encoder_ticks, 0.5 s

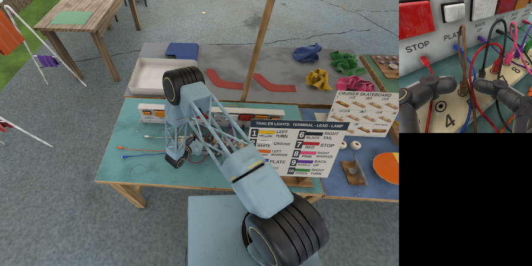R joints -28 79 11 107 -107 81 -86, 637 142 908, 68 -63 -37, -68 -73 -2, 24, tips 0 -25 158, 30 122 159, 0 22 160, -30 124 157. Torso joints 771. Base. Head -2 57. Camera 11 202 1909, 55 -2 -83, -3 -100 0
1729,2948,2176,3265,830,2965,1064,24,0,-25,158,30,122,159,0,22,160,-30,124,157,771,0,0,2048,2030,2692

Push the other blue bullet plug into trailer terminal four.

1691,2890,2218,3341,852,2990,1062,23,0,-24,158,30,125,157,0,22,161,-30,124,157,771,0,0,2048,2029,2692
